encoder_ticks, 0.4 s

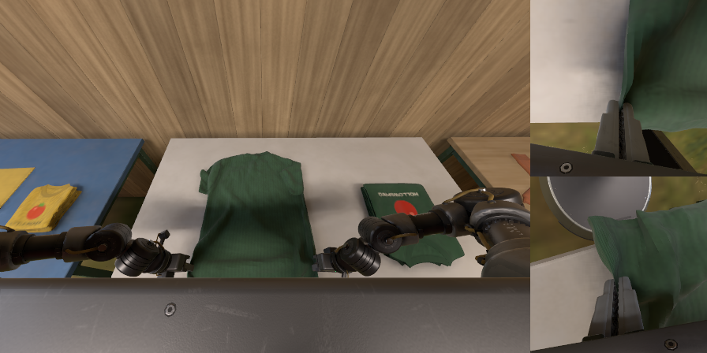R joints 53 46 -116 132 -36 -46 -33, 216 -185 43, -1 32 -95, -1 95 32, 3. L joints 39 65 -97 130 -37 -35 -52, 216 272 43, -1 -32 -95, 0 -95 32, 3. Torso joints 865. Base. Head 0 55. Camera 122 0 750, 57 0 -82, 0 -100 0
2650,2574,733,3547,1639,1529,1672,3,2490,2785,946,3525,1621,1652,1461,3,865,0,0,2048,2048,2675

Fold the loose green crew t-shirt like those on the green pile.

2598,2616,755,3502,1728,1578,1547,0,2451,2790,952,3476,1695,1702,1381,4,865,0,0,2048,2048,2675
